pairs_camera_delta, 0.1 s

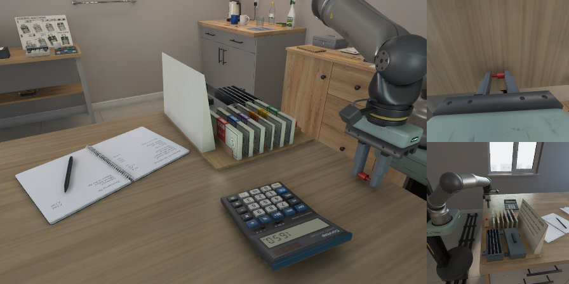R 305 64 548, 2 87 49, -45 -43 78, 29. Base. Camera 350, -1 -87 -49

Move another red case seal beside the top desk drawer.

position x=+1 y=+6 z=+4 rotation rx=+0.0 ry=-0.1 rz=+0.1 grip=-3 | base forward=+0 left=+0 turn_left=+0.0
